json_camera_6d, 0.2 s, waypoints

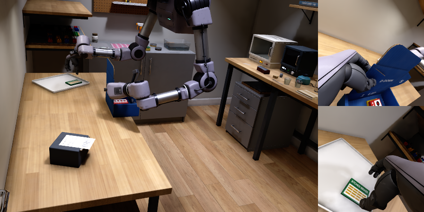R -540 -221 1801, -5 88 47, -79 -33 52, 67, tips 15 6 124, 24 88 126, 5 88 125, -11 40 66, -27 37 60. L -228 -94 1436, -23 -5 97, 97 -6 23, 2, tips 14 -40 124, 21 -57 125, 5 -57 124, -12 -43 56, -28 -40 50. Base. Camera 1485, 11 -91 -40
{"right": {"position": [-0.540, -0.221, 1.801], "rotation": [-0.616, 0.338, -0.712, -0.786, -0.327, 0.525], "gripper": 0.067, "thumb": [0.015, 0.006, 0.124], "index": [0.024, 0.088, 0.126], "middle": [0.005, 0.088, 0.125], "ring": [-0.011, 0.040, 0.066], "little": [-0.027, 0.037, 0.060]}, "left": {"position": [-0.228, -0.094, 1.436], "rotation": [-0.047, -0.997, -0.066, 0.971, -0.061, 0.230], "gripper": 0.002, "thumb": [0.014, -0.040, 0.124], "index": [0.021, -0.057, 0.125], "middle": [0.005, -0.057, 0.124], "ring": [-0.012, -0.043, 0.056], "little": [-0.028, -0.040, 0.050]}, "base": [0.000, 0.000, 0.000]}

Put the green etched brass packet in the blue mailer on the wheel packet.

{"right": {"position": [-0.544, -0.186, 1.817], "rotation": [-0.615, 0.339, -0.712, -0.787, -0.326, 0.525], "gripper": 0.067, "thumb": [0.015, 0.006, 0.124], "index": [0.024, 0.088, 0.126], "middle": [0.005, 0.088, 0.125], "ring": [-0.011, 0.040, 0.066], "little": [-0.027, 0.037, 0.060]}, "left": {"position": [-0.228, -0.093, 1.436], "rotation": [-0.049, -0.997, -0.066, 0.971, -0.063, 0.230], "gripper": 0.000, "thumb": [0.017, -0.064, 0.113], "index": [0.021, -0.046, 0.121], "middle": [0.005, -0.043, 0.117], "ring": [-0.012, -0.043, 0.056], "little": [-0.028, -0.040, 0.050]}, "base": [0.000, 0.000, 0.000]}
